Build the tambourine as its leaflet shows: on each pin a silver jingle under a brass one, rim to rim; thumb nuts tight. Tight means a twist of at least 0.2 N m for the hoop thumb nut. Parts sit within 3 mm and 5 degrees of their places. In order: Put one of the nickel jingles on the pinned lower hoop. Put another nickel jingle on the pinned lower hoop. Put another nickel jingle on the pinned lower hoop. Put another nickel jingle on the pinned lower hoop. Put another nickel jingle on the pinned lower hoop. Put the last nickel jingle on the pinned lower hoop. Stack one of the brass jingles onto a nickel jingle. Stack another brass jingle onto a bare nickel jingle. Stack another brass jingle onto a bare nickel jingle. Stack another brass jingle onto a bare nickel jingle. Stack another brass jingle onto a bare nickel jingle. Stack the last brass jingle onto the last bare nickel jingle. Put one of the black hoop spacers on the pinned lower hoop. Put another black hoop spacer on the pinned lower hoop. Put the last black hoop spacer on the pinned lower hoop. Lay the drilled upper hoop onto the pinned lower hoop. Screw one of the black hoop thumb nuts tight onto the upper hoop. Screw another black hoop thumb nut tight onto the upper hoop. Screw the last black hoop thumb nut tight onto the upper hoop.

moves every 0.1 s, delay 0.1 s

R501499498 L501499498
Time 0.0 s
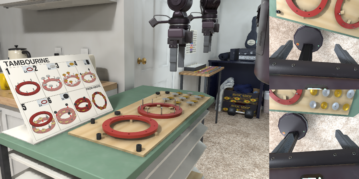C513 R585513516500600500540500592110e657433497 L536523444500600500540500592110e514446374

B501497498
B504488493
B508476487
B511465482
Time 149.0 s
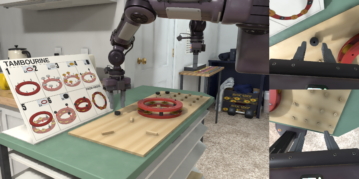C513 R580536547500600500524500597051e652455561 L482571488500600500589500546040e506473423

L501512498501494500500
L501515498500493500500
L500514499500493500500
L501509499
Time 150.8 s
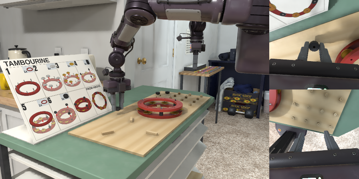C513 R580536547500600500524500597051e652455561 L482571488500600500583500555026e506473423

L540487490e497490486
L547497489e497495487
L549500489e498499491
L549502488
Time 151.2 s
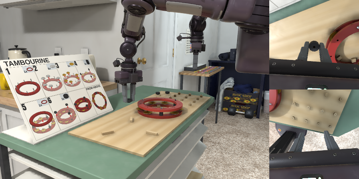C513 R581536547500600500524500597051e652455561 L497563485500600500583500555026e504468415

L549501488
L547501489
L544501490
L534501492
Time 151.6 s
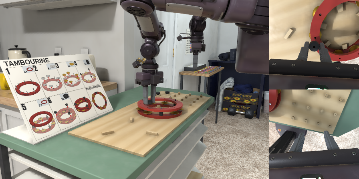C513 R580536547500600500524500597051e652455561 L518564480500600500583500556026e503469413

L522501494e501499504
L510500496
hold
hold
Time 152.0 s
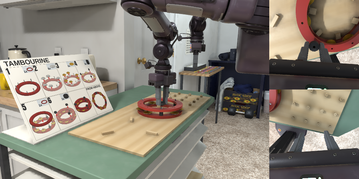C513 R581536547500600500524500597051e652455561 L529564478500600500583500555026e504469414

L500502499
L500504498
L500505498
L500504499
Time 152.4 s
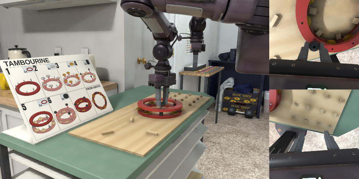C513 R580536547500600500524500597051e652455561 L529565478500600500583500555026e504470414

L500504499
L500504498
hold
hold
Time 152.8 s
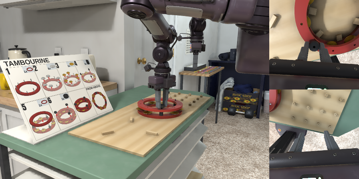C513 R580536547500600500524500597051e652455561 L528567478500600500583500555026e504471414

L500501498500523500500
L500501498500546501500
L500501498500554501500e503488506
L500501498500555500500
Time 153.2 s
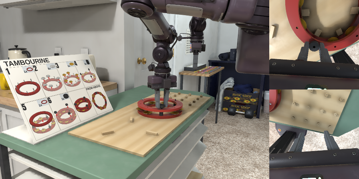C513 R581536547500600500524500597051e652455561 L528567478500600500597500525026e504469414

L501501498500556500500e504487506
L501501498500556501500
L501501498500555501500
L501501498500555500500e505487507
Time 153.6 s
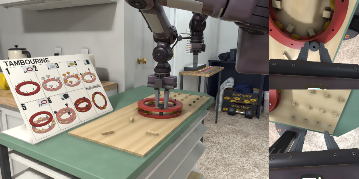C513 R580536547500600500524500597051e652455561 L528567478500600500583500445026e505463416

L501501498500556500500
L501501498500556500500
L501501498500555500500e507486508
L501501498500555500500
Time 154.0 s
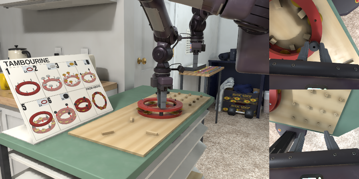C513 R581536547500600500524500597051e652455561 L528567478500600500514500401026e508458418

L501501498500555500500
L501501497501555500500
L501501497500555500500e503495504
L501501497500555500500
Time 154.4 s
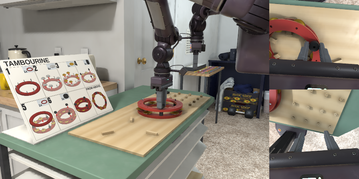C513 R581536547500600500524500597051e652455561 L528567478500600500436500423026e511452421

L501501497500555500500e501501502
L501501497500556500500e498505500
L501501497500555500500e499503501
L501501497500555500500e500502502
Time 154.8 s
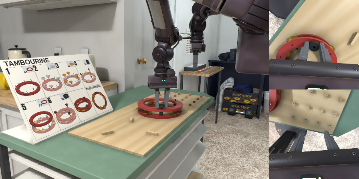C513 R581536547500600500524500597051e652455561 L528567478500600500400500496026e511451421

L501501497500555500500e500501501
L500501497500555500500e499503501
L500501497500555500500e501500502
L500501497500555501500e500502502
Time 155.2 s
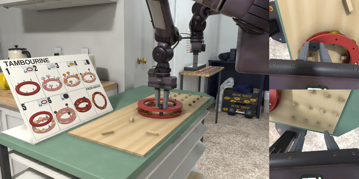C513 R581536547500600500524500597051e652455561 L529568478500600500430500572026e511451421

L500501497500555501500
L500501497500551500500
L500501497500532500500
hold
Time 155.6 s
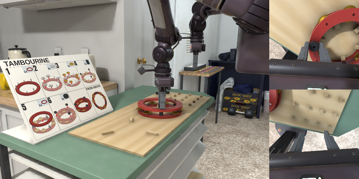C513 R581536547500600500524500597051e652455561 L529568478500600500504500600026e512449423

L500501498500502500500
hold
hold
L500499499500500500500
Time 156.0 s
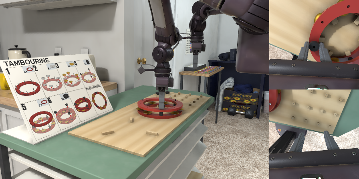C513 R580536547500600500524500597051e652455561 L529568478500600500515500599026e513448423

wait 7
L501499499500500500515
L501499499500500500509
hold
hold
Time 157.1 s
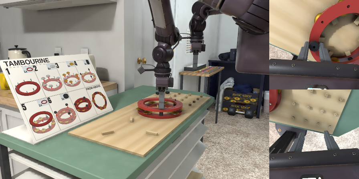C513 R580536547500600500524500597051e652455561 L529568478500600500515500599031e513448423

L500500498
L500500498500486500500
L500501498500465500500
L500501498500453500500
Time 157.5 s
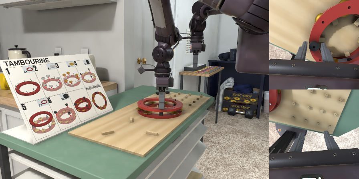C513 R581536547500600500524500597051e652455561 L529567478500600500506500600035e513449423

L500500498500449500500
L500499498500449500500
L501500499500449500500
L501500499500449500500e495512497
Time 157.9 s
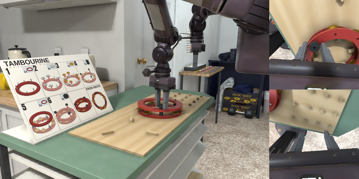C513 R580536547500600500524500597051e652455561 L528568478500600500437500577035e509455420

L501499498500449500500
L500499499500449501500
L500500499500449500500
L500500499500449500500
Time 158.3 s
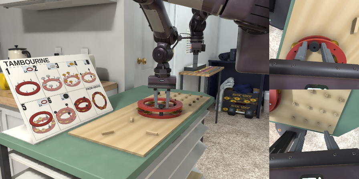C513 R580536547500600500524500597051e652455561 L529568478500600500401500510035e506461418

L500500498500449500500e497511497
L501500498500449500500
L501499499500449500500
L501499499500449500500
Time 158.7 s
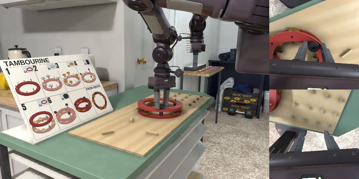C513 R580536547500600500524500597051e652455561 L528568478500600500422500437035e505466415

L501500499500449500500e498509498
L500500499500449501500e500502502
L500499499500449500500e501498502
L501499499500449500500
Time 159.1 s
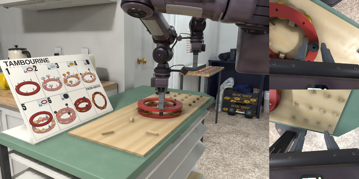C513 R580536547500600500524500597051e652455561 L528568478500600500489500401035e504470415

L501500498500449500500e500501501
L500500498500449500500e500499501
L500499499500449500500e500502501
L501500499500449500500e500500501
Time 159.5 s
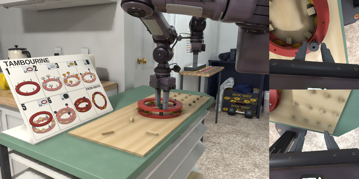C513 R580536547500600500524500597051e652455561 L528568478500600500562500422035e504470415

L500499499500449500500e500500501
L501499498500449500500e500501501
L501500498500449500500e500500501
L500499499500463500500
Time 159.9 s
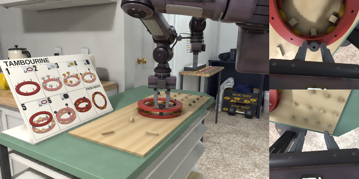C513 R580536547500600500524500597051e652455561 L529568478500600500599500489035e504470415

L500499499500484500500
hold
L500499498501500500482
hold
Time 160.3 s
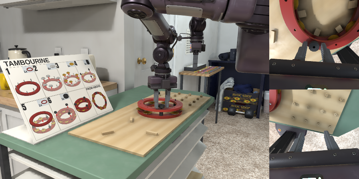C513 R580536547500600500524500597051e652455561 L529568478500600500597500522035e504471415

hold
L501500499
hold
hold
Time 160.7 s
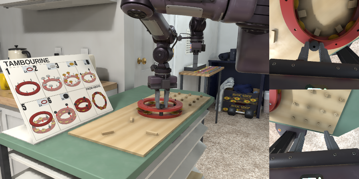C513 R580536547500600500524500597051e652455561 L528568478500600500597500522025e504471414

hold
L501500499500514500490e502495504
L501500499500536500500
L501500499500550500500
L501500499500554500500e504489507
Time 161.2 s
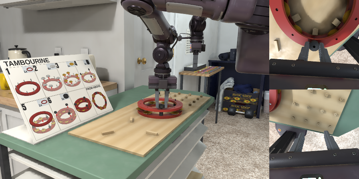C513 R580536547500600500524500597051e652455561 L528568478500600500599500487024e504469415

L501500499500554500500
L501500499500553500500e505487507
L502500499500554500500
L502500499500554501500
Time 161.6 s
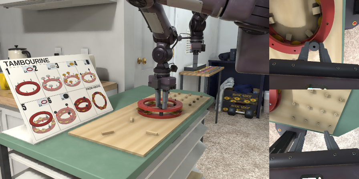C513 R580536547500600500524500597051e652455561 L528568478500600500558500419024e506463416

L502500499500553501500e505487507
L501500498500553500500
L501500498500554500500e507486508
L501500498500554500500
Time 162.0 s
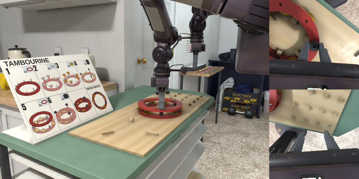C513 R580536547500600500524500597051e652455561 L528568478500600500481500402024e508457419

L501500498500554500500
L501500497500554500500
L501500497500553500500e504495504
L501500497500553500500e500501501
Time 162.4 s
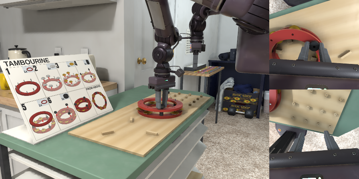C513 R581536547500600500524500597051e652455561 L528568478500600500415500448024e511452422

L501500497500553500500e499502501
L500500497500553500500e500501501
L500500497500554500500e500500501
L500500497500554500500e498504499
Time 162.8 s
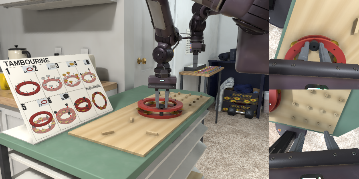C513 R581536547500600500524500597051e652455561 L529568478500600500403500526024e511451422

L499500497500553500500
L499500497500553500500e499501500
L499500497500553500500
L499500497500553500500
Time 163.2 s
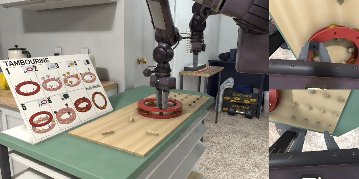C513 R581536547500600500524500597051e652455561 L529568478500600500453500588024e511451422

L499500497500553500500
L499500498500553500500
L499500498501539500500
L499500498501518500500
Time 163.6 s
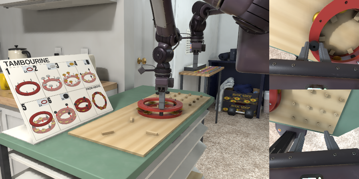C513 R581536547500600500524500597051e652455561 L529568478500600500529500596024e515446425

hold
hold
L500500499500500500500
hold
hold
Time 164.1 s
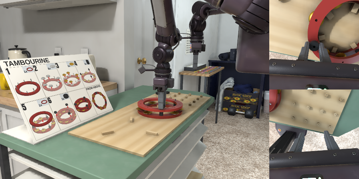C513 R580536547500600500524500597051e651455561 L529568478500600500538500592024e515445425

hold
L500499499500500500500
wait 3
L501499499500500500515
L501499499500500500511
hold
hold
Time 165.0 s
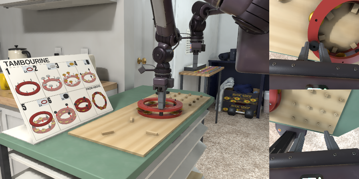C513 R580536547500600500524500597051e652455561 L529568478500600500538500592024e516445425

L500500498500499500500
L500500498500482500500
L499500498500460500500
L499500498500448501500
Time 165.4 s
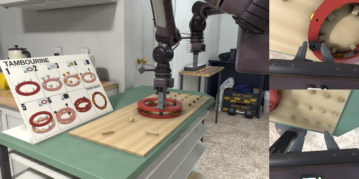C513 R581536547500600500524500597051e652455561 L529568478500600500528500596035e515446425

L499500498500445501500
L500500499501445500500
L501499499501446500500
L501499499500446500500e494513496
